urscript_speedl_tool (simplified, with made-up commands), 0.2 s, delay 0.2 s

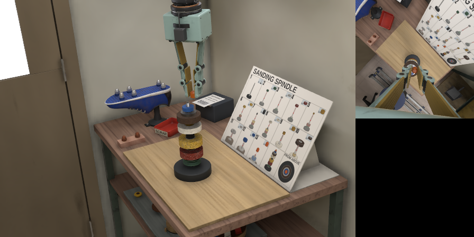R 6 555 1462, 2 100 1, 89 -1 -46, 19. Camera 858, -3 41 91, 100 8 0

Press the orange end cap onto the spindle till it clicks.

speedl(in_tool([-0.007, -0.007, 0.003, 0.00, 0.00, 0.00]), a=5)
rq_move(235)
